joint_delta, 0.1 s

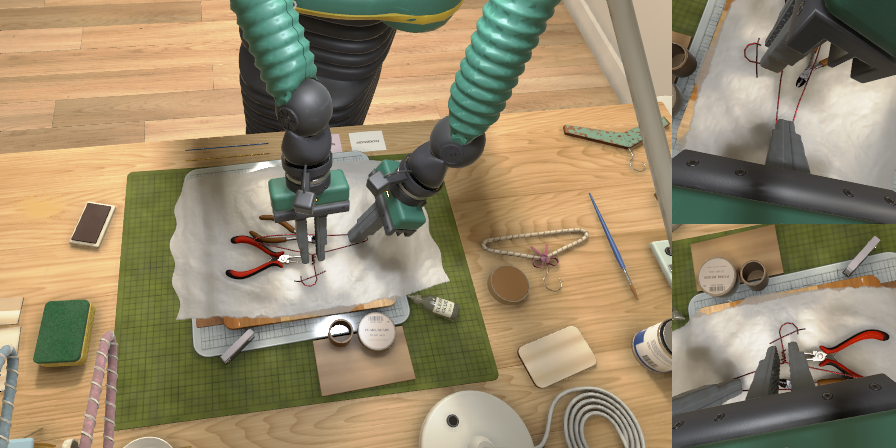R joints -27 60 18 83 134 -24 44, 532 164 811, 30 17 -94, 49 -87 0, 14. L joints 28 50 10 116 59 20 40, 465 224 788, 21 -37 -91, -87 -49 0, 0. Torso joints 644. Camera 844 244 1515, -47 -7 -88, -29 96 7

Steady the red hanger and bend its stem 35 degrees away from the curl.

R503530511455503483483500 L499503499499499500501501
